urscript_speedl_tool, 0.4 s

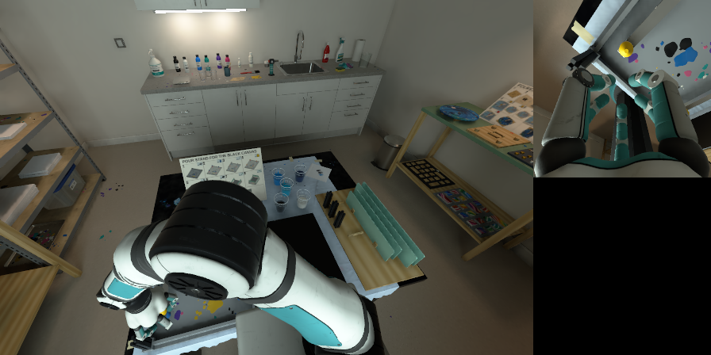R -331 749 156, -2 100 0, 100 2 7, 43, tips 0 -30 146, 28 -9 147, 17 24 146, -17 24 146, -28 -9 146. Base. Camera 914, 0 70 72, 100 0 0

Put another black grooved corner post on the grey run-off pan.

speedl(in_tool([0.140, 0.191, -0.009, 0.00, 0.00, 0.39]), a=5)
rq_move(185)
set_thumb([0.000, 0.000, 0.000])
set_index([0.000, 0.000, 0.000])
set_middle([0.000, 0.000, 0.000])
set_ring([0.000, 0.000, 0.000])
set_little([0.000, 0.000, 0.000])
set_base([0.000, 0.000, 0.000])
